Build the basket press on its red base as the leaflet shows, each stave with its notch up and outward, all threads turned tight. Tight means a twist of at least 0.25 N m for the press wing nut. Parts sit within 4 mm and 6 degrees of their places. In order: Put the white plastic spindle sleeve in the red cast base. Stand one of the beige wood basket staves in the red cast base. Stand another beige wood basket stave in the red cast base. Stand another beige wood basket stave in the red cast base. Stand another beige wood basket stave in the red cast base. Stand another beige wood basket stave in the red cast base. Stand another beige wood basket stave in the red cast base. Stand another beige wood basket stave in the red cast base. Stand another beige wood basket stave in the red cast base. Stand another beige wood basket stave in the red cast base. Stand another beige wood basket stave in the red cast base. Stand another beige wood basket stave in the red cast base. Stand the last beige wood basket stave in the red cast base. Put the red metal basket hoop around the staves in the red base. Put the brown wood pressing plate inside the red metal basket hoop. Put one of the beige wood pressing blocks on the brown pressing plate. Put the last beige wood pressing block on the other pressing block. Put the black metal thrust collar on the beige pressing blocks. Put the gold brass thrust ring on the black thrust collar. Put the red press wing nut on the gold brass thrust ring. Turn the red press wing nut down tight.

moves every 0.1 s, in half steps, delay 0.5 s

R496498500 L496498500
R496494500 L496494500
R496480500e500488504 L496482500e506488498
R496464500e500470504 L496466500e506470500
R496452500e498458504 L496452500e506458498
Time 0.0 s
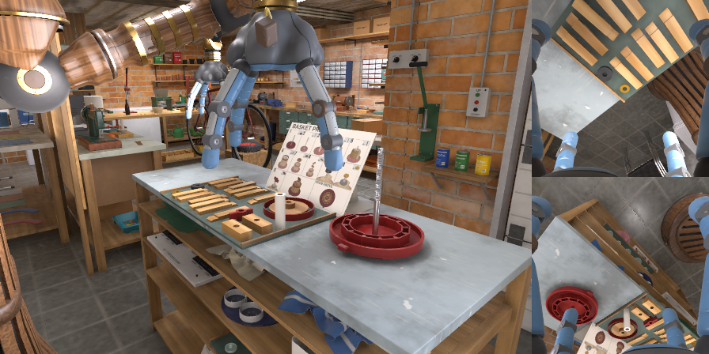C515 R505524378500600500438500578195t500390679i609500679m500609679r391500679e478458478 L453528581500600500562500422195t500610679i610500679m500390679r390500679e356468619

R496448500e498460504 L496448500e506458498
R496450500e498462504 L496450500e506460498
R496456500e498462504 L498456500e506462498
R498460500e500466504 L498462500e506466500
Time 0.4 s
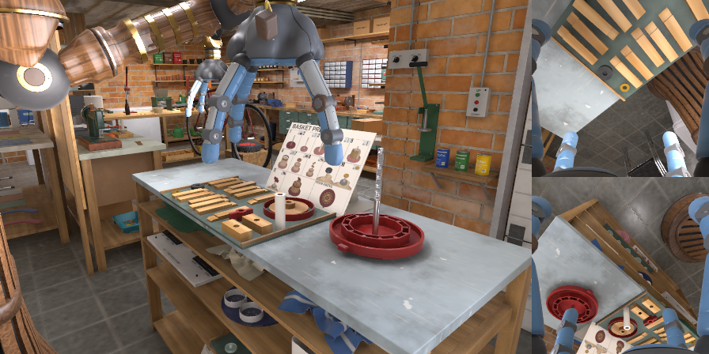C515 R505519378500600500438500578195t500390679i609500679m500609679r391500679e478454478 L453524581500600500562500422195t500610679i610500679m500390679r390500679e356464619

R498458500e500464504 L496460500e506464500
R496456500e498462506 L496458500e504462500
R494464500e500466506 L496464500e504466500
R496478500e502478506 L496478500e506478502
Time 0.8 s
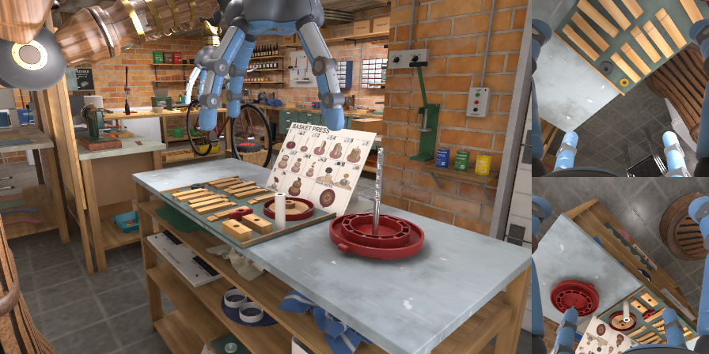C515 R504509378500600500438500578195t500390679i609500679m500609679r391500679e478445478 L453514581500600500562500422195t500610679i610500679m500390679r390500679e356454619

hold
hold
hold
hold
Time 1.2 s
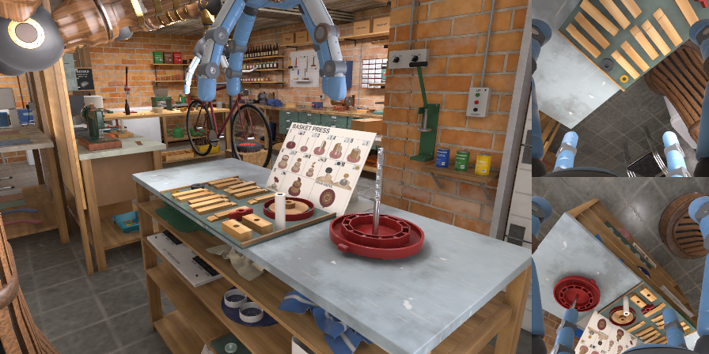C515 R505500378500600500438500578195t500390679i609500679m500609679r391500679e478436478 L453505581500600500562500422195t500610679i610500679m500390679r390500679e357445619

hold
B500498500
B502492500
B504484501
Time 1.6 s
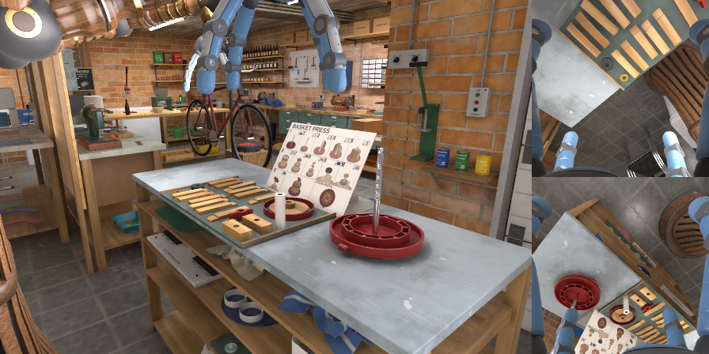C515 R505500378500600500438500578195t500390679i609500679m500609679r391500679e478434478 L454505581500600500562500422195t500610679i610500679m500390679r390500679e357444619

B507476501
B509468501
B511461502
B512456502
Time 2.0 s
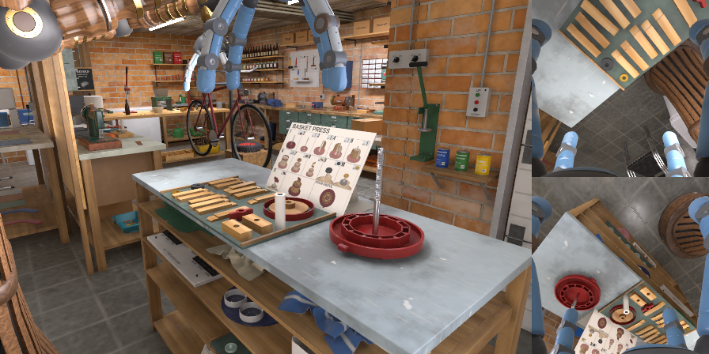C515 R505499378500600500438500578195t500390679i609500679m500609679r391500679e479434477 L454504581500600500562500422195t500610679i610500679m500390679r390500679e358444618

R498500496 B513451502
B514447502
L496498498 B515444503
B515442503
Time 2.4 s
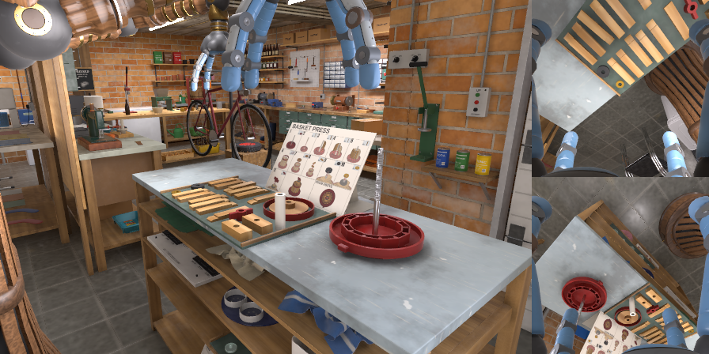C515 R517499370500600500437500578195t500390679i609500679m500609679r391500679e491435470 L465505573500600500563500422195t500610679i610500679m500390679r390500679e368444610

B516441502
B516442502
B515445502
B514448502
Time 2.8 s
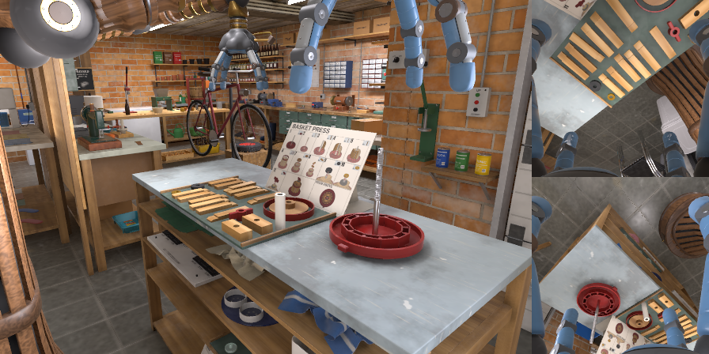C515 R537500357500600500437500578195t500390679i609500679m500609679r391500679e510434456 L483504559500600500563500422195t500610679i610500679m500390679r390500679e386444596

B513452502
B511458502
B509464502
B508471501
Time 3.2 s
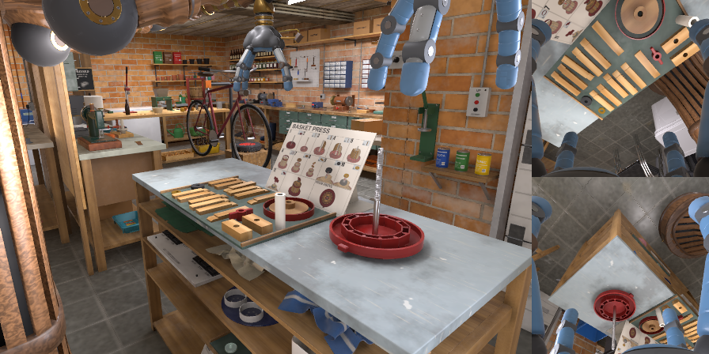C515 R560500343500600500436500577195t500390679i609500679m500609679r391500679e531434442 L505505544499600500564501423195t500610679i610500679m500390679r390500679e407444581

B506478501
B504487501
B501495501
hold
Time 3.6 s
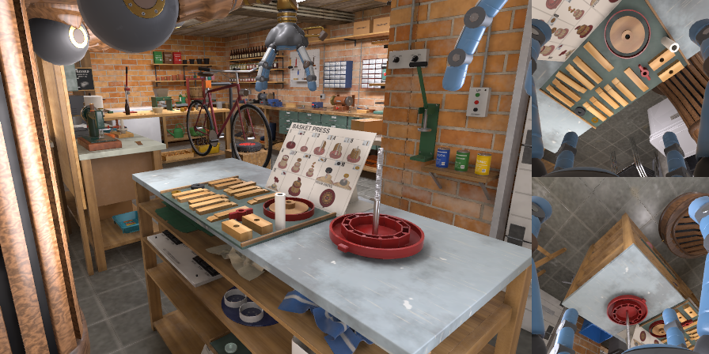C515 R576500332500600500436500577195t500390679i609500679m500609679r391500679e547434432 L520505534499600500564501423195t500610679i610500679m500390679r390500679e421444570

hold
hold
hold
hold
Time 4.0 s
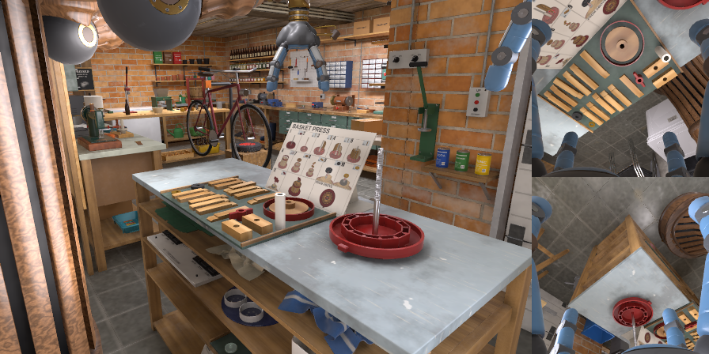C515 R582500329500600500436500577195t500390679i609500679m500609679r391500679e552434428 L525505530499600500564501423195t500610679i610500679m500390679r390500679e426444566

hold
hold
hold
hold
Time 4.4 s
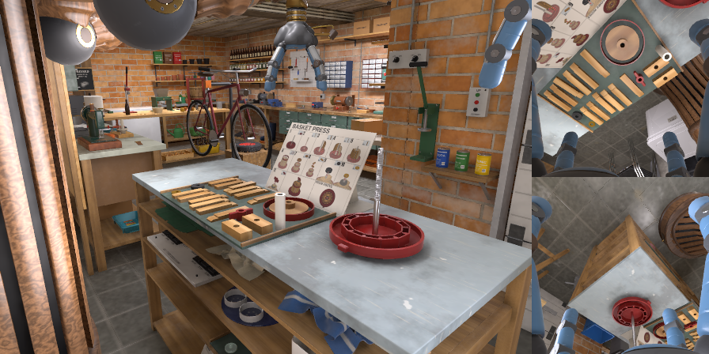C515 R581499329500600500436500577195t500390679i609500679m500609679r391500679e552434428 L524505531500600500564500423195t500610679i610500679m500390679r390500679e427444566

Ri503500499r497500499
Ri512500495r488500495
Ri521500490r479500490
Ri529500484r471500484
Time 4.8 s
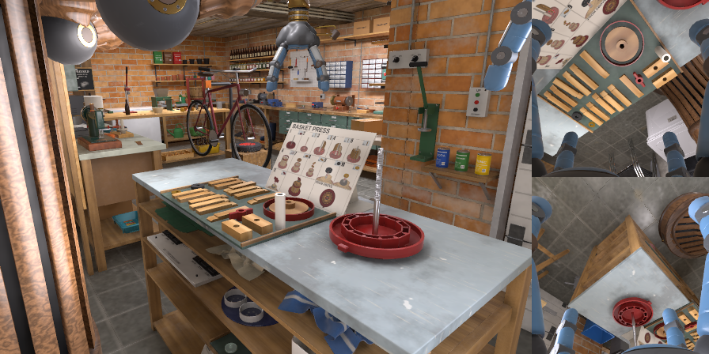C515 R582500329500600500436500577195t500390679i609500679m500609679r391500679e552434428 L525505530500600500564500423195t500610679i610500679m500390679r390500679e427444566

Ri521500487r479500487
R496498500i516500488r484500488
Ri506500495r494500495
Ri505500496r495500496
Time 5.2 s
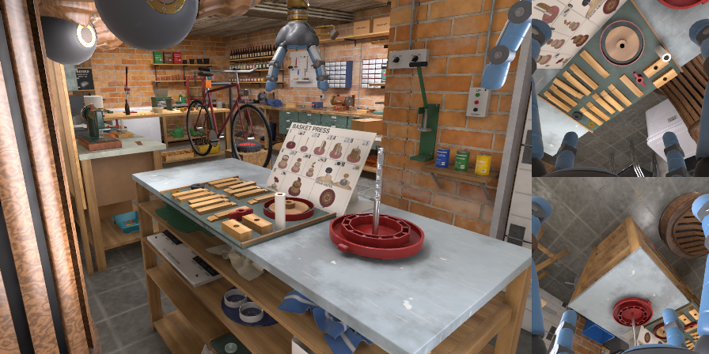C515 R581500329500600500436500577195t500390679i620500675m500609679r380500675e552434428 L525505530500600500564500423195t500610679i610500679m500390679r390500679e427444566

Ri505500496r495500496
R502494492494496500500t500505500i504500496m500495500r496500496 L496510494500498500500t500494500i494500500m500506500r506500500
R514488476482490502500t500511500i503500497m500489500r497500497 L494528484502492500500t500489500i489500500m500511500r511500500
R534472450462482508500t500512500m500489500 L490560468502482500500t500489500i488500500m500512500r512500500
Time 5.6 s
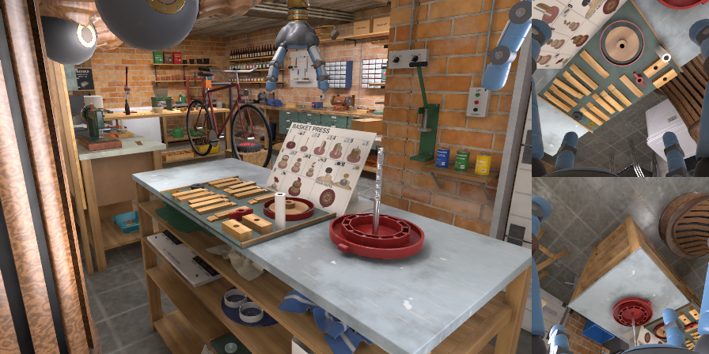C515 R581500329500600500436500577195t500390679i640500663m500609679r360500663e552434428 L525505530500600500564500423195t500610679i610500679m500390679r390500679e427444566

R556452422438472514500t500510500m500489500 L486598448502470500500t500491500i489500500m500511500r511500500
R574436412422464522500t500506500m500489500 L480620432502464498500t500494500i489500500m500511500r511500500
R580424416416462528500t500505500m500489500 L474624426500462498500t500495500i489500500m500511500r511500500
R578416426416464532500t500505500m500489500 L470622424498460498500t500494500i489500500m500511500r511500500
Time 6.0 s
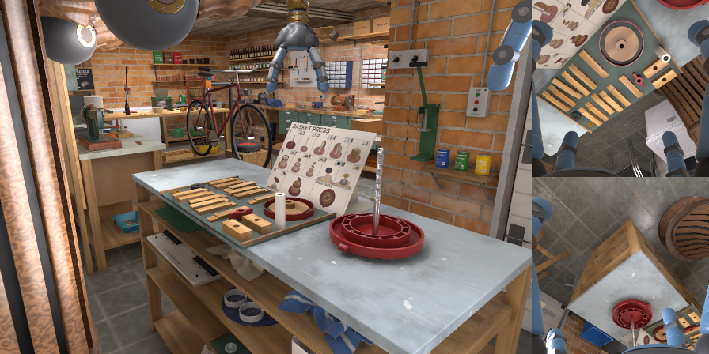C515 R583499326499600494433504574189t500396679i643500660m500604679r357500660e553436429 L524508529500600501566501425188t500604679i604500679m500396679r396500679e427445566

R576410438418466536500t500506500m500489500 L466620424498460498500t500493500i489500500m500511500r511500500
R574410448418470542500t500507500m500489500 L462618424498460498500t500492500i488500500m500512500r511500500e528572496
R572410458418476546500t500508500m500489500 L460618424496460498500t500492500i488500500m500512500r512500500e524578496
R570414468418480550500t500508500m500489500 L464600438496464498500t500491500i488500500m500512500r512500500
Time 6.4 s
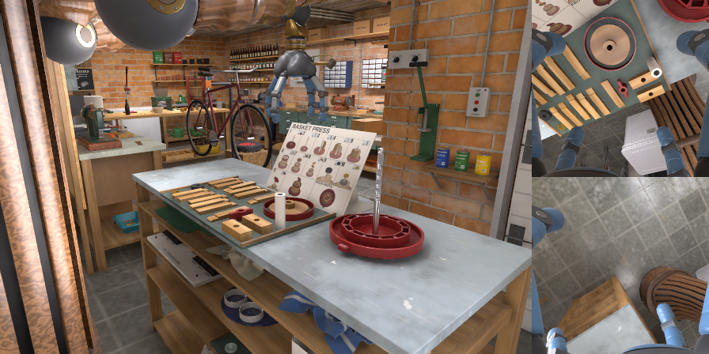C515 R600483304491577437413525542162t500407679i643500661m500589679r357500661e556456433 L520536513499600502586502448162t500593679i588500679m500412679r412500679e431453566

R566418476420486554500t500508500m500489500 L472568460498476498500t500491500i488500500m500512500r512500500
R560420486420492556500t500508500m500488500 L482536480498488500500t500491500i488500500m500512500r512500500
R554422496420498556500t500508500m500488500 L490514494t500491500i488500500m500512500r512500500
R550424508422504556500t500508500m500488500 L496502500500500500500t500491500i488500500m500512500r512500500
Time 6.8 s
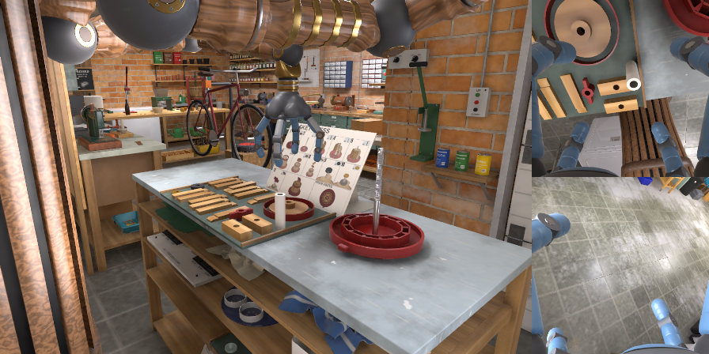C515 R615464294490533406402512515143t500415679i643500661m500577679r357500661e559483430 L514559498500600501597500474142t500585679i577500679m500423679r423500679e437467565

R546428520420510556500t500509500m500488500 Lt500489500i488500500m500512500r512500500
R540434534418516554500t500511500m500487500 Lt500488500i488500500m500512500r512500500
R534440548418522548500t500512500m500487500 Lt500488500i487500500m500513500r513500500
R526446566418528542500t500512500m500487500 L496498500t500488500i487500500m500513500r513500500
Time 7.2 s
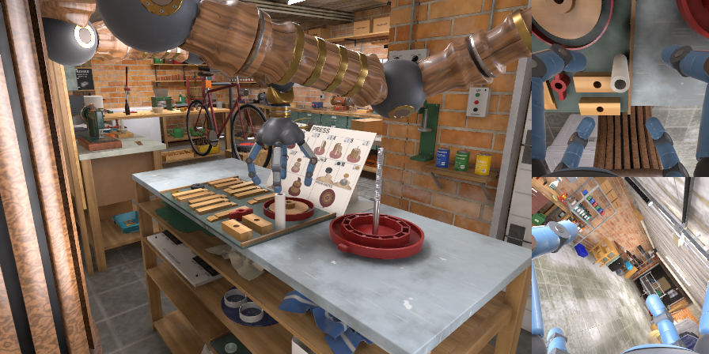C515 R632442291496466406405472514117t500426679i643500661m500562679r357500661e560511414 L510570493500600500599500486114t500572679i561500679m500439679r439500679e439473565

R514452580416530534500t500513500m500487500 Lt500487500i487500500m500513500r513500500
R504460590416528526500t500513500m500487500 Lt500487500i494500500m500506500r506500500
R492468596416526516500t500513499m500487499 Lt500487500i495500500m500505500r506500500
R482476600418522508500t500513499m500486499 Li498500499m500502499r502500499
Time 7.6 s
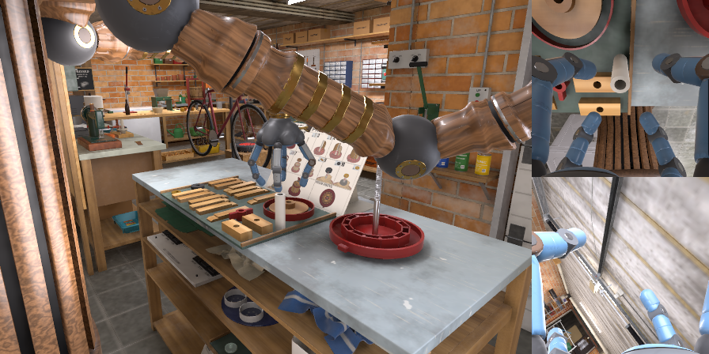C515 R641428298506425434422456544093t500437679i643500661m500550679r357500661e557532390 L510570493500600500599500486089t500560679i549500679m500451679r451500679e439473565

R476488602420516504500t500513500m500494500 Lt500494498i488500496m500512496r513500496
R468500602422512500500t500512500m500495500 Lt500498500i499500500m500501500r501500500
R462512598422506496500t500511500m500496500 Lt500496499i497500499m500503499r503500499
R460524596424500498500t500509500m500499500e476476398 Lt500490497i490500496m500510496r509500496
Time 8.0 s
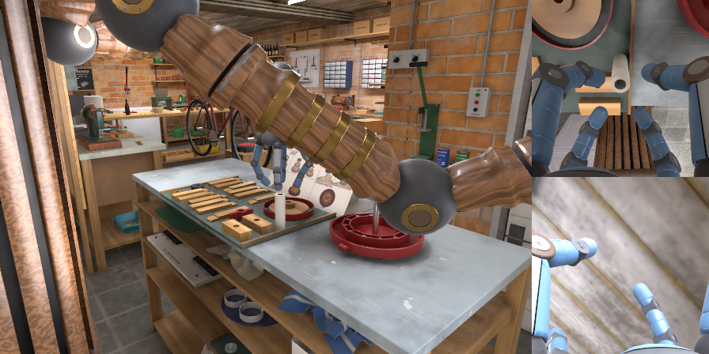C515 R643418319514402485443479580062t500453679i643500661m500535679r357500661e551542364 L510570493500600500599500485063t500544679i538500679m500462679r462500679e439473565

R460538592426496500500t500506497i502500498m500488495r498500498 Lt500497500i503500501m500497501r497500501
R454546586428492502500t500501500i503500497m500498500r497500497
R452546578430488504500t500501499m500498499 Lt500504502
R448540572432488508500t500509497i502500498m500490495r498500498
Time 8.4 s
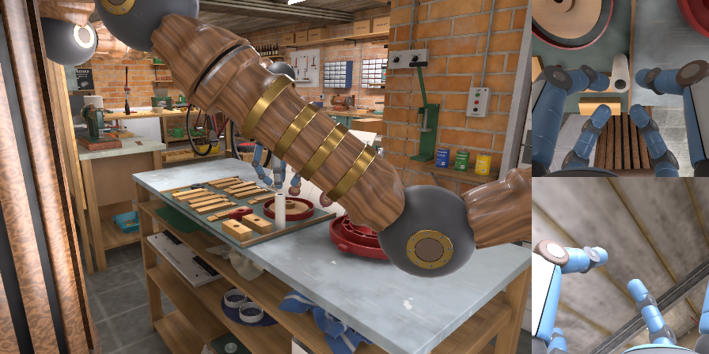C515 R638419343515408537452526584039t500468679i643500661m500527679r357500661e546543343 L510570493500600500599500485052t500538679i533500678m500467678r467500678e439473565

R446530566434488512500t500500501i504500496m500502501r496500496
R446524560436488514500t500499501m500500501
R446518558436488516500t500503498i502500498m500494497r498500498
R446522554438492520500t500500501i505500495m500504502r495500495
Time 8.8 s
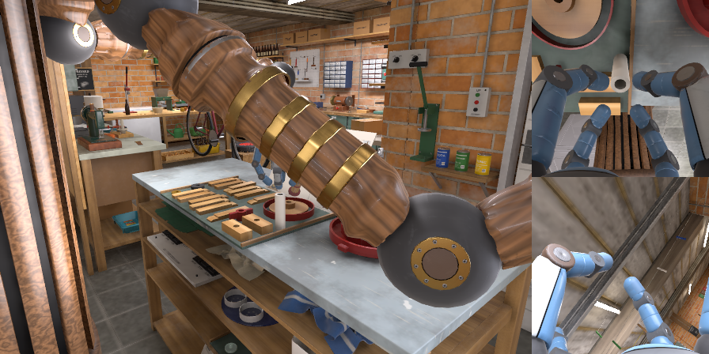C515 R630430363513438577447561558029t500473678i642500661m500521678r358500661e540538325 L510570493500600500599500485050t500535678i535500678m500465679r466500679e439473565

R448532552440496522500t500502499i505500496m500499499r495500496
R452542550442498524500t500504499i502500498m500495498r498500498
R454548548444502524500t500499501i505500496m500505502r495500496
R456554542446504524500i505500496r495500496
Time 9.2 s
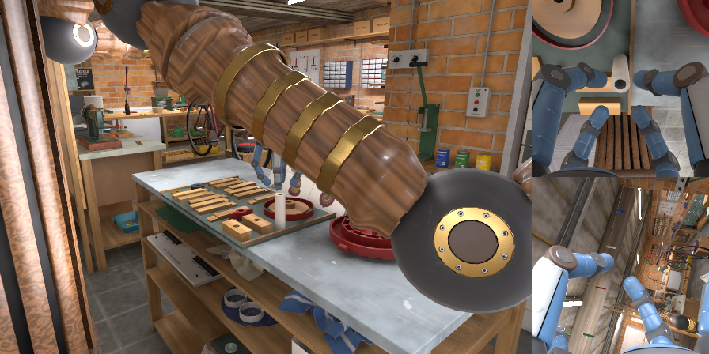C515 R619438378510480597436574522024t500475678i640500662m500519677r360500662e539526310 L510570493500600500599500485052t500536679i536500679m500464679r465500679e439473565

R460560538448506522500i505500496r495500496
R462566532450508520500t500499501i504500496r496500496
R464572526452510518500
R466574520454510516500
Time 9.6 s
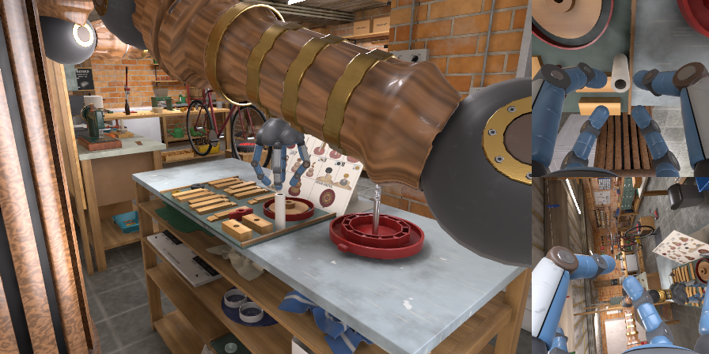C515 R610449389509524597423563492016t500480676i640500663m500515675r360500663e537510299 L510570493500600500599500485052t500536679i536500679m500464679r465500679e439473565

R468574516458510514500i504500496r496500496
R468574512460510512500
R468576504462508510500r495500496
R470574498466508510500
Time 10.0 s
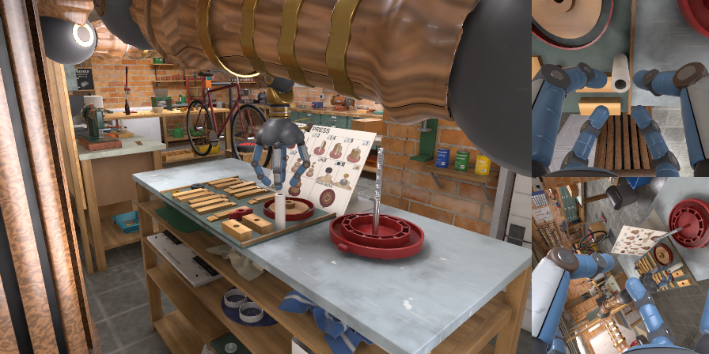C515 R602465396508558581413543477028t500476679i643500660m500523679r357500660e537496293 L510570493500600500599500485052t500536679i536500679m500464679r465500679e439473565

R470570496468508508500
R470566494468506506500r499500499
R470564492470504504500
R468562490472504504500
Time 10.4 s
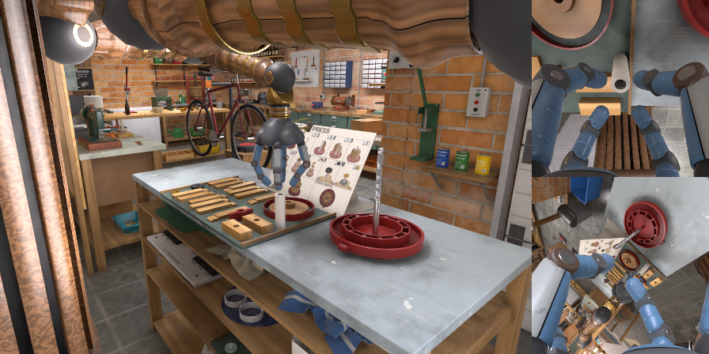C515 R596484398506581559407526473028t500476679i643500660m500524679r357500660e536487291 L510570493500600500599500485052t500536679i536500679m500464679r465500679e439473565

R468560488474504504500
R468558486474504504500
R466556482474502504500
R466554480476502502500
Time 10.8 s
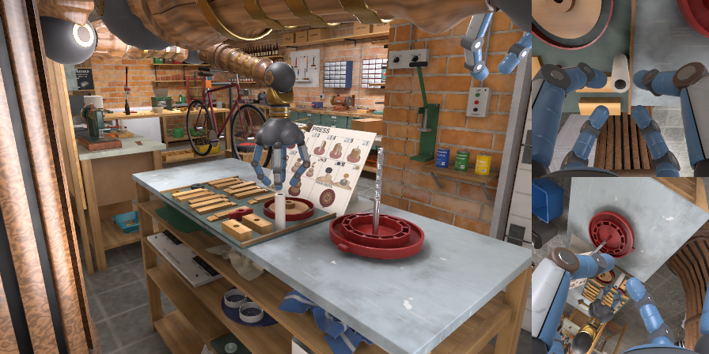C515 R590500395504592538405515473028t500476679i643500660m500524679r354500657e536482290 L510570493500600500599500485052t500536679i536500679m500464679r465500679e439473565

R468554480476502502500
R468550480478502502500
R468542482480500502500e504466502
R476528486486500502500e502454502
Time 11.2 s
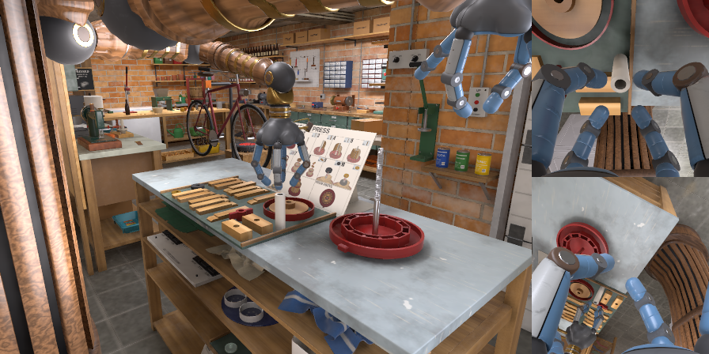C515 R583514391502598519404507474028t500476679i643500660m500524679r354500657e537479290 L510570493500600500599500485052t500536679i536500679m500464679r465500679e439473565

R488510494e502474502
hold
hold
hold
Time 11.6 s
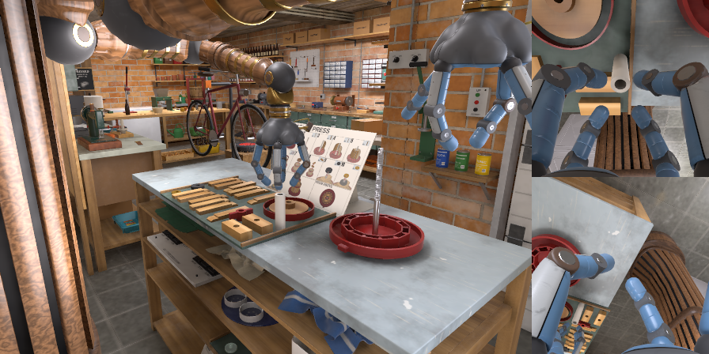C515 R577526386500600503403501474028t500476679i643500660m500524679r354500657e537475290 L510570493500600500599500485052t500536679i536500679m500464679r465500679e439473565

R496498500
R494496500 L496498500
R492496500
hold
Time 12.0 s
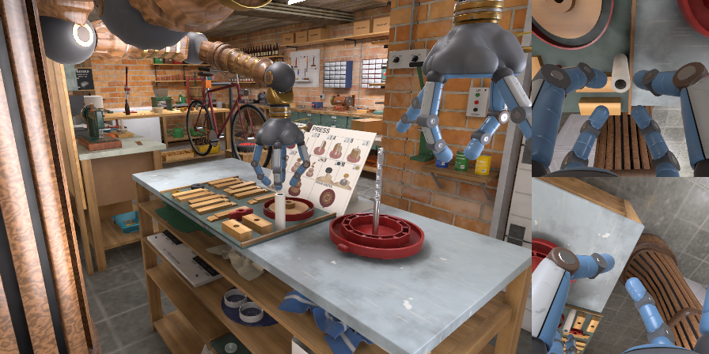C515 R576527385500600500403500475028t500476679i643500660m500524679r354500657e536472290 L510570493500600500599500485052t500536679i536500679m500464679r465500679e439473564

L496498500
hold
hold
L496510502
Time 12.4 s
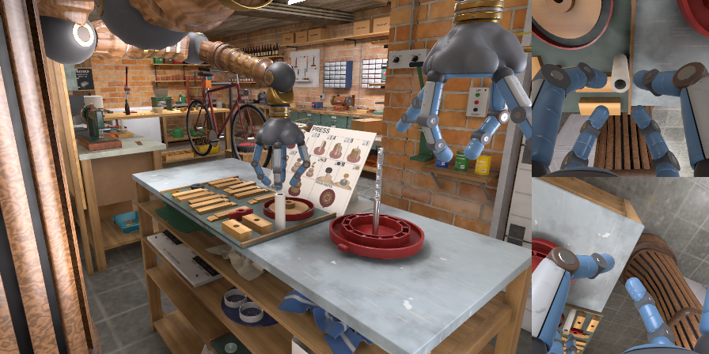C515 R575527385500600500403500475028t500476679i643500660m500524679r354500657e536472289 L510570493500600500599500485052t500536679i536500679m500464679r465500679e439473565

L496522502
L498536502
L498546502500498498500
L498544500
L498534500
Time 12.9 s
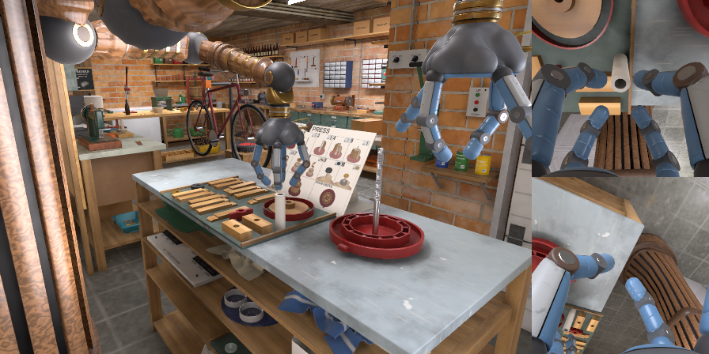C515 R575527385500600500403500475028t500476679i643500660m500524679r354500657e536472289 L510571493500600500599500485052t500536679i536500679m500464679r465500679e439473565

L496522500
L496512500t500498500i497500500m500503500r503500500
Lt500495500i495500500m500505500r505500500
hold
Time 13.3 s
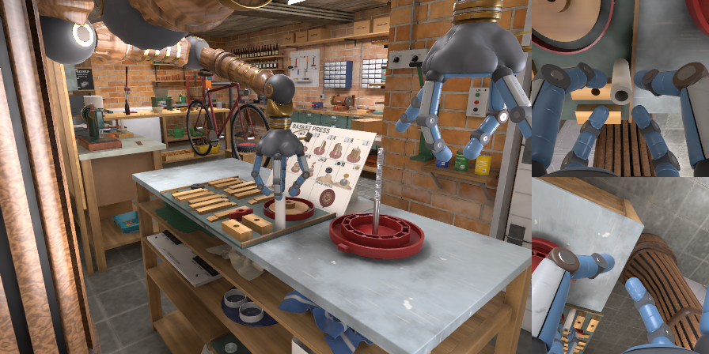C515 R575527385500600500403500475028t500476679i643500660m500524679r354500657e536472289 L510580493500600500599500486052t500536679i536500679m500464679r465500679e440479564

Lt500496500i495500500m500505500r505500500
Lt500496500i495500500m500505500r505500500
Lt500496500i495500500m500505500r505500500
Lt500496500i495500500m500505500r505500500
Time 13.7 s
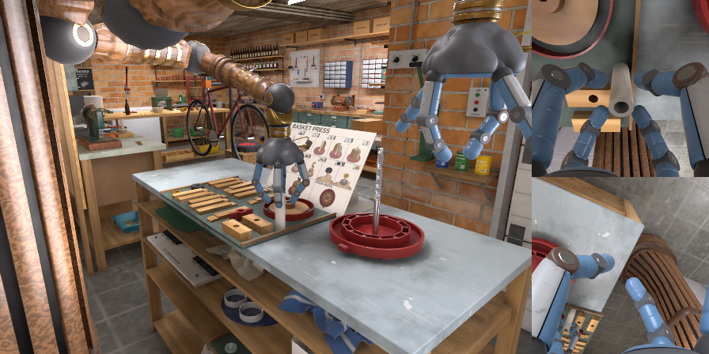C515 R575527385500600500403500475028t500476679i643500660m500524679r354500657e536472289 L510583493500600500599500486048t500534679i534500679m500466679r467500679e440481564

Lt500496500i495500500m500505500r505500500
Lt500496500i495500500m500505500r505500500
Lt500496500i494500500m500506500r506500500
Lt500496501i494500500m500506500r503500500
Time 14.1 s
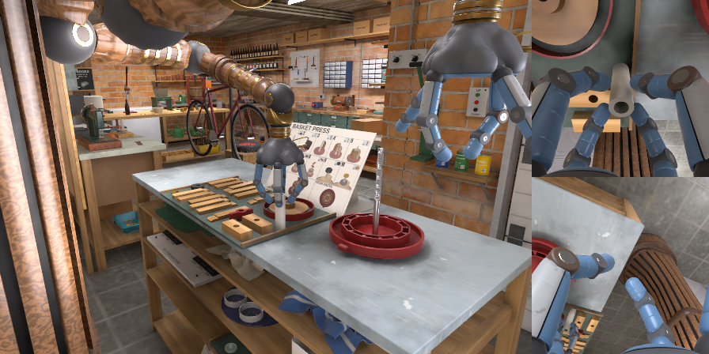C515 R575527385500600500403500475028t500476679i643500660m500524679r354500657e536472289 L510583493500600500599500486036t500528679i527500679m500473679r473500679e440481564

Lt500499499i497500498m500503498r503500498
Lt500496498i493500496m500507496r508500496
Lt500493495i489500493m500511493r513500493
L498492500i487500493m500512493r514499493
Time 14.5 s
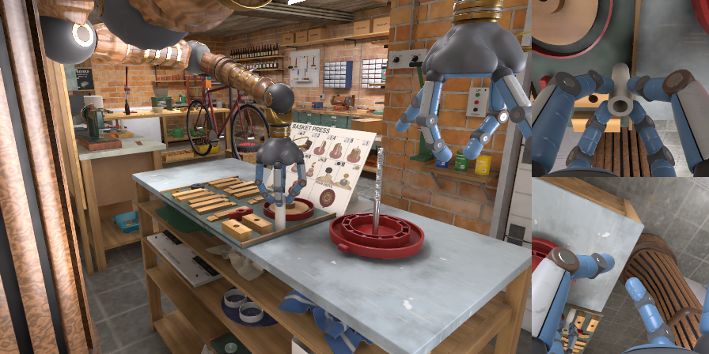C515 R575527385500600500403500475028t500476679i643500660m500524679r354500657e536472289 L510583493500600500599500486028t500524679i524500680m500477680r477500680e440481564

L500460498t500493496r513499493
L510424496i489501494
L538402492m501510495
L570396484
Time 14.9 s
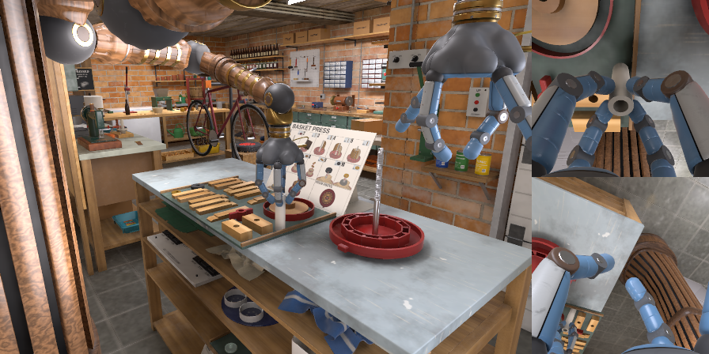C515 R575527385500600500403500475028t500476679i643500660m500524679r354500657e536472289 L510583493500600500599500486025t500523679i522500679m500478679r477501679e440481564

L586396478
L590396476
L590396478e562466450
L588396480e558464448
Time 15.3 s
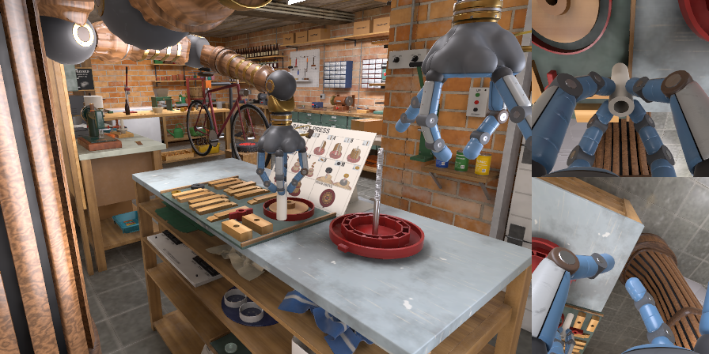C515 R575527385500600500403500475028t500476679i643500660m500524679r354500657e536472289 L514569492501600500599499486024t500523678i522500678m499479678r478501679e442473563

L586398480
L588396478
L588400478
L588408478
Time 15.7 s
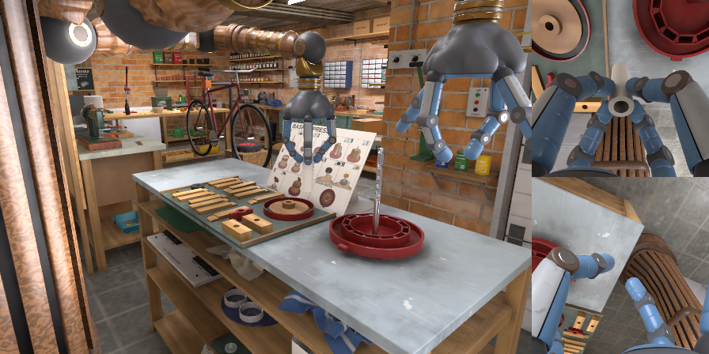C515 R576527385500600500403500475028t500476679i643500660m500524679r354500657e536472289 L537543486500600500599500486024t500523678i522500678m499479678r478501679e454463554

L588438478
L582470480i489502495m502510496r513498494
L564496484
L546508490
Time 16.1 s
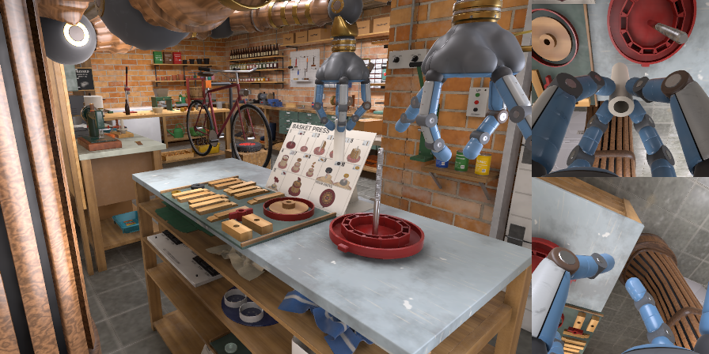C515 R575527385500600500403500475028t500476679i643500660m500524679r354500657e536472289 L555524482500600500599500486024t500523678i522500678m499479678r478501679e467453540

L522508498
L502502502
hold
hold
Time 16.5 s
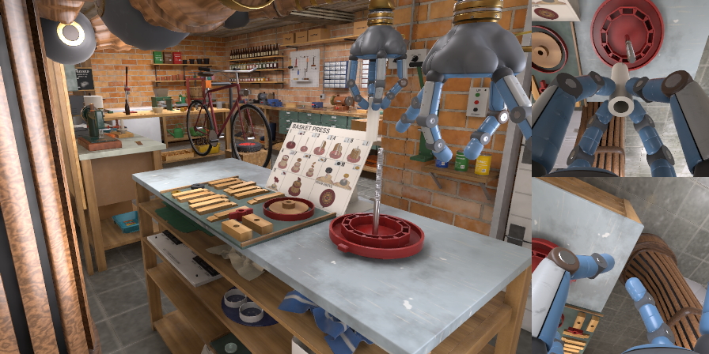C515 R576527385500600500403500475028t500476679i643500660m500524679r354500657e536471290 L574516477499600499599501486024t500523678i522500679m500479679r478500679e479451523

L494502498
L494506496
L492508494
L488508494
